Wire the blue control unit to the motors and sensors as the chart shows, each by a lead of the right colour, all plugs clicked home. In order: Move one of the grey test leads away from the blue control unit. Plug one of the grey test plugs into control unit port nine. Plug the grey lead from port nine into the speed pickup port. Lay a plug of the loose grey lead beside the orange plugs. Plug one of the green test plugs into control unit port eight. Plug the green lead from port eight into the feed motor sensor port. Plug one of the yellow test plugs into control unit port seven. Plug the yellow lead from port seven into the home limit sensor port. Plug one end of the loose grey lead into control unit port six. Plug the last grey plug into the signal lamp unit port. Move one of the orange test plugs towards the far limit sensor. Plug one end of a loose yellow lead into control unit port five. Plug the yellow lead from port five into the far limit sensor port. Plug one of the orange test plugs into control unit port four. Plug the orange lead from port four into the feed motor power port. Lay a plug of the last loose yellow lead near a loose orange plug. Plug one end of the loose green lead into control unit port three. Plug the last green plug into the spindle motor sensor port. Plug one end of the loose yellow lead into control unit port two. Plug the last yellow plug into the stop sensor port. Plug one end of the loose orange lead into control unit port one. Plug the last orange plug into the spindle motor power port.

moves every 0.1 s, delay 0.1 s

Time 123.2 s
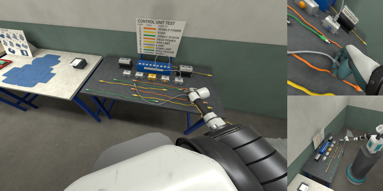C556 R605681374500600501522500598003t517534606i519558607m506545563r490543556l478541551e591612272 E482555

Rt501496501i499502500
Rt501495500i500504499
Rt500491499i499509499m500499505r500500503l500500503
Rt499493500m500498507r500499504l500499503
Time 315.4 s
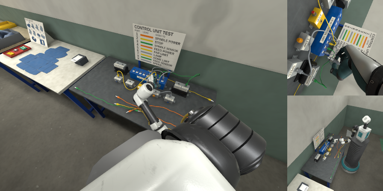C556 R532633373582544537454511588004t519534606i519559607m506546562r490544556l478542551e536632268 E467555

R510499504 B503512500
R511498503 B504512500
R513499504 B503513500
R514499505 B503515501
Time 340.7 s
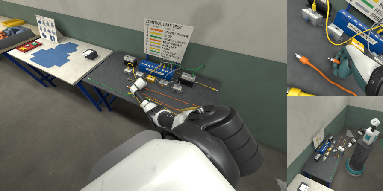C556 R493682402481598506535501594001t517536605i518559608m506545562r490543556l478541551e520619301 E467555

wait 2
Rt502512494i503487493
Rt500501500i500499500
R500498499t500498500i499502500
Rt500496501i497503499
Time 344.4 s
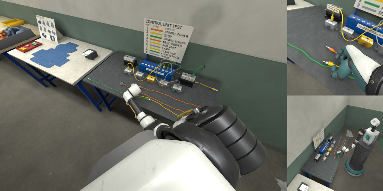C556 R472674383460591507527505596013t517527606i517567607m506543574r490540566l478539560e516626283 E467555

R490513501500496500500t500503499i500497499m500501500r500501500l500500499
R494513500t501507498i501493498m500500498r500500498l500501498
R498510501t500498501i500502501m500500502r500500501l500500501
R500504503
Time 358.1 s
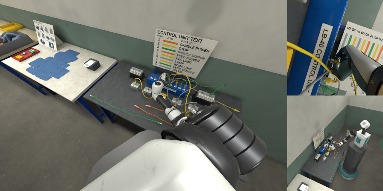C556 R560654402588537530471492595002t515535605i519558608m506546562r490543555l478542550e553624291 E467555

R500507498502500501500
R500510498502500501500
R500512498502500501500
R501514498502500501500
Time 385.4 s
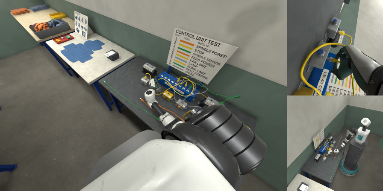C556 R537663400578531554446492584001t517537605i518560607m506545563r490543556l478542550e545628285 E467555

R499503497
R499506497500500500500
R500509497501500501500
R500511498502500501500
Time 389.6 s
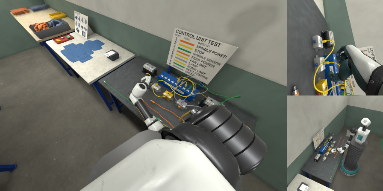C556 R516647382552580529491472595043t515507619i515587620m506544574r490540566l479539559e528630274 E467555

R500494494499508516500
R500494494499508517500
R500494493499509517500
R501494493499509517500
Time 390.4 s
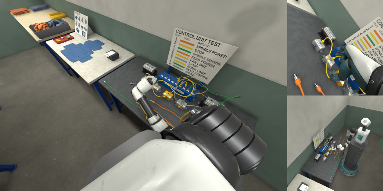C556 R515644376515597519525478594043t515507619i515587620m506544574r490540566l479539559e533631275 E467555

R501495493499509517500
R501495492499508517500
R500496492499508517500
R500496493499508517500
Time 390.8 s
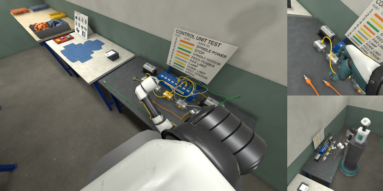C556 R515643373492598518541487590043t515507619i515587620m506544574r490540566l479539559e538631275 E467555

R500496493498508517500
R501496493499508516500t500502498i500496494
R501496493499508514500t501511488i501488487
R500497494499506512500t501512488i501489489
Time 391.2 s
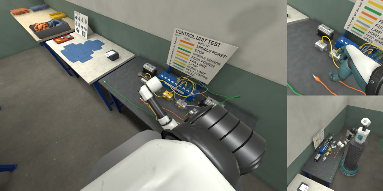C556 R515642370469593519554501584035t515512615i515580614m506544574r490540566l479539559e549630274 E467555

R499498496499503507500t501509491i501490494
Rt501507497i501494499
Rt501503499i501495499
Rt501502500i501496500
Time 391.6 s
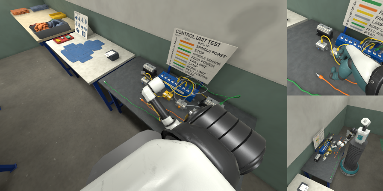C556 R514641370463591519556506582020t516522606i517570608m506544574r490540566l479539559e551629274 E467555

Ri500497500
Rt500503500
Rt500504500
Rt500502499i501497499 B495498500
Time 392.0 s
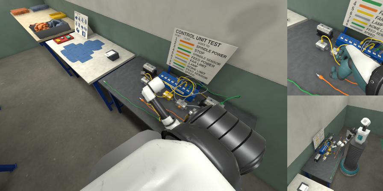C556 R514641370464591519556505582016t517525607i517567608m506544574r490540566l479539559e551629274 E467555

Rt500499500i500499500 B483495500
Rt501500500i500501500 B471492500
R504496495t500501500 B465490499
Ri500501500 B468491499
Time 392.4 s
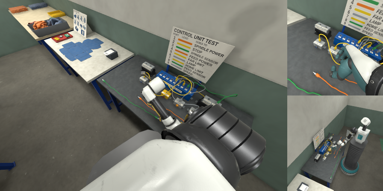C556 R515641369464591519556505582015t517526606i517567608m506544574r490540566l479539559e554629273 E467555

B480494500
hold
hold
hold
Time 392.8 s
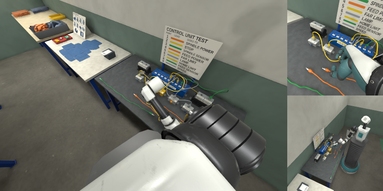C555 R513641371464591519556505582014t517527606i517567608m506544574r490540566l479539559e548630276 E467555

hold
hold
R504497496501500500500
hold
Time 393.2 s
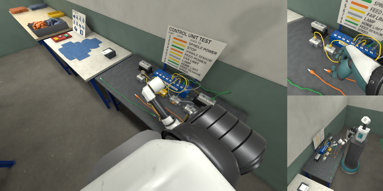C556 R515641369464591519556505582014t517527606i517567608m506544574r490540566l479539559e552629274 E467555

hold
hold
hold
R498510500
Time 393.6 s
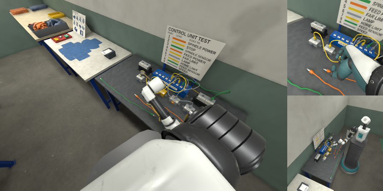C556 R514641370464591519556505582014t517527606i517567608m506544574r490540566l479539559e551629274 E467555

R499522499
R499533499
R498537500
R498539499
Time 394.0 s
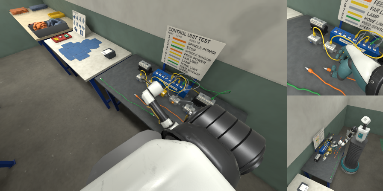C556 R514652370464591519556505582014t517527606i517567608m506544574r490540566l479539559e551630271 E467555

R499538499
R499534500
R499530500
R500523499
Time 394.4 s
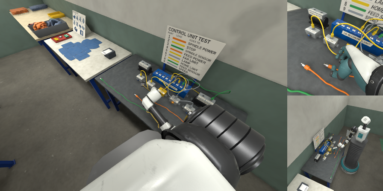C556 R514670370464591519556505582014t517527606i517567608m506544574r490540566l479539559e549631266 E467555

R500515499
R499508499
hold
hold
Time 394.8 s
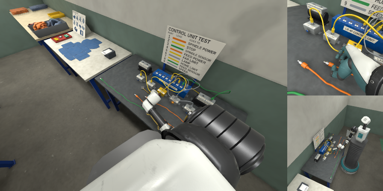C556 R514674370464591519556505582014t517527606i517567608m506544574r490540566l479539559e548631265 E467555

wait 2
R495503501500503500500t500501500i500498500
R490508501500505500500t501506498i501494498m500500498r500500498l500500499
R490511501499504500500t500503499i500498499m499500500r499500500l500499500
R494511501t501507498i501494498m500500498r500500498l500500498
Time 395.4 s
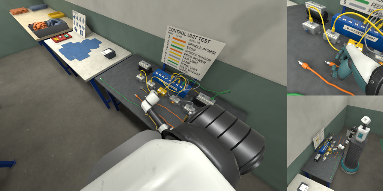C556 R511677370465591521560505580009t517530605i518564607m506544573r490540565l479539559e544631266 E467555

R498510500500501500500t500498501i500502501m500500501r500500501l500500501
R500509499
R500507499
R500505499t500499501m500500501
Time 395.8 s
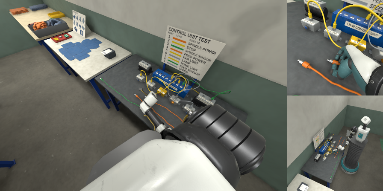C556 R511681370465591521561506579010t518529606i518565607m506543574r490540566l478539560e543631266 E467555

R499502500
Ri499500501
hold
Rt500505500i500496501
hold
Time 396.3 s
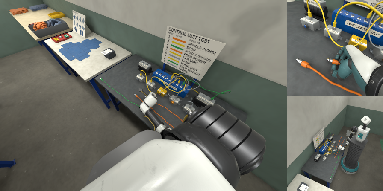C556 R511682371465591521561505579010t518529606i518564607m506543574r490540566l478539560e543631266 E467555

Ri501496501
Rt500501500i501496501
Rt500501498i500497499
Rt501511493i502489493m500500497r500500498l501500498
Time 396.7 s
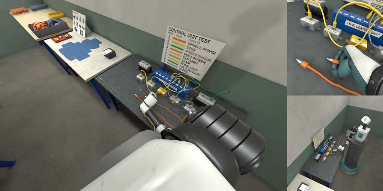C556 R511682371465591521561505579005t518533607i519560608m506543574r490540566l478539560e543631266 E467555

Rt503520488i504482488r500500497
Rt503522487i504481487m500500497r500500497l501500497
Rt502519491i503483491m500500497r500500497
Rt502518491m500500497r500500497l501500497
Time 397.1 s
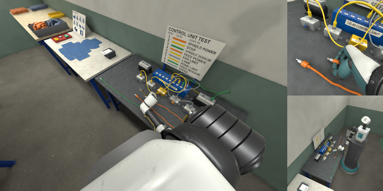C556 R511683371465591521561505579002t518535605i519559606m506543571r490540563l479539557e543631266 E467555

Rt503520489i504481489m500500497r500500497
Rt503522486i504479486m500500497r500500497l500500498
Rm500500497r500501497l500500498
Rm500500497l500501498
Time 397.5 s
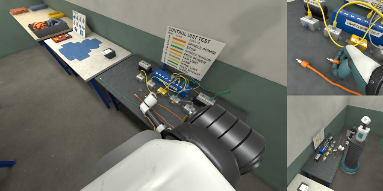C556 R511682371465591521561505579001t518535605i519559607m506544567r490540559l479539554e543631266 E467555

Rm500500497r500501498l500501498
R499498499
R499497499
R499495500t503520488i504480488m500501499r499501499l500501499
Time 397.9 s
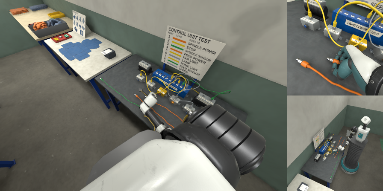C556 R511682371465591521561506579001t518535605i519559607m506544564r490541557l479540552e543631266 E467555

R499492500t502516491i503484490m500501498r499501498
R499490500t502511494i503488493l500501498
R500490500t501509496i501490495m500501499r500501499l500501499
R500491500r500502499
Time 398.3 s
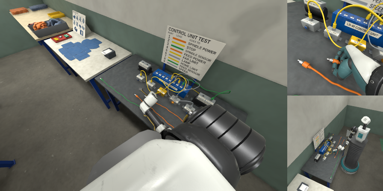C556 R511680370465591521561506579002t517535606i523559607m506545562r490542555l478541550e543631266 E467555

R499492500t502509495
hold
hold
hold
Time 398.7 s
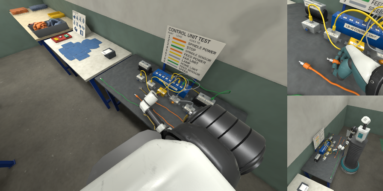C556 R511677371465591521561506579003t518534606i518559607m506545562r490543555l478542550e543631266 E467555

R502488497
R506476494
R510466492
R511461491
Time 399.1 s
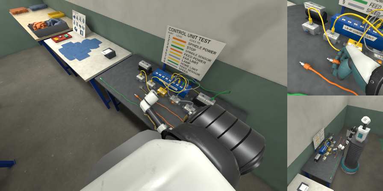C556 R513671369465591521561506579003t518534605i518559607m506545562r490543555l478542550e547631264 E467555

R509459492500498497500
R507460495499497494500t502512495i503488493m500500501r500500501
R504463499498495489500t502515493i503486491
R501467503498494485500t502517491i503484489
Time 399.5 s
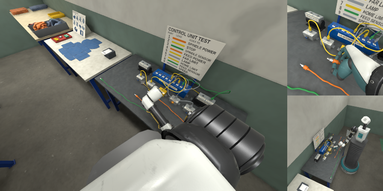C556 R517655366469593519559503581003t518534606i521559607m506545562r490543555l478542550e549631267 E467555

R501469505498493484500t502519489i501481487
R503471508498492483500t502515493i502485491r500500499
R506472510498492483500t502510495i502489494m500500499
R507474512498492483500t502509496i502490495
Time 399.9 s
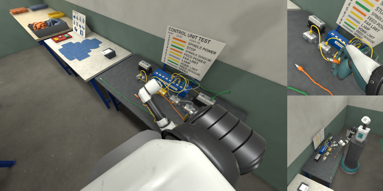C556 R519644368488598515551493586003t518535605i519559607m506545562r490543556l478542550e544631273 E467555

R509475514498492483500
R511477515498493483500m500500501
R513478517498493483500
R514480518498492483500
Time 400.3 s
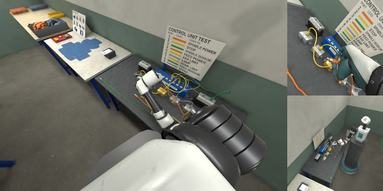C556 R525633375514598511536485592003t519534606i520559607m506545562r490543555l478542550e540628286 E467555

R515482519499492483500
R516483520499492482500
R517484521499492483500
R518486522498492483500t501511495i501489493
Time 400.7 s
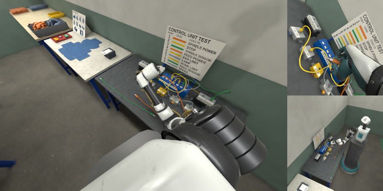C556 R533626383537592511521480596003t519534606i520559607m506545563r490543555l478542550e542625294 E467555

R519488522498493483500t501510496i501490494
R519489522499493483500t501511495i501489493
R519490522499492483500t501510496i501490494
R519491523498492483500
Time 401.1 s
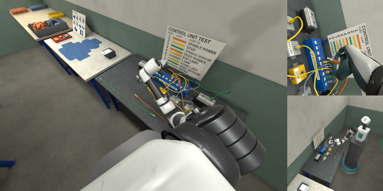C556 R541621392555583513507480598003t519534606i519559607m506545563r490543555l478542550e544622299 E467555

R519493523498492483500
R520495522499492483500
R520497521499492483500
R519498520498492484500t501512495i502489494r500500501
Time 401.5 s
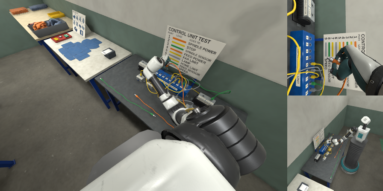C556 R550618402572567518491483598004t519534606i519559607m506545563r490543555l478542550e548619303 E467555

R518499520498492483500t501510495i502490494
R518501519499492483500t500510495
R515507516499493485500
R513513513499494488500
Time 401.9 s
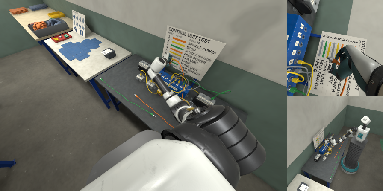C556 R560619412585546526475491597004t519534606i519559607m506545563r490543556l478542550e553616306 E467555

R508524508499496492500
R504533503500498496500
R500540500
R500541499
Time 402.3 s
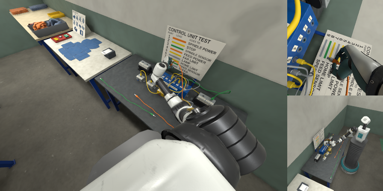C556 R563630416588538529470495595004t519534606i519559607m506545563r490543556l478542550e552618304 E467555

R499538498
R500531498t500511495i502489494
R499523499500499500500t500510495i502490494
R499515499
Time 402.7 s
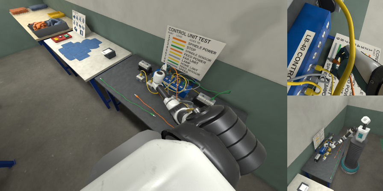C556 R563646416588538529470495595003t519534606i519559607m506545563r490543556l478542550e549619303 E467555

R499506499
hold
R500498499
hold
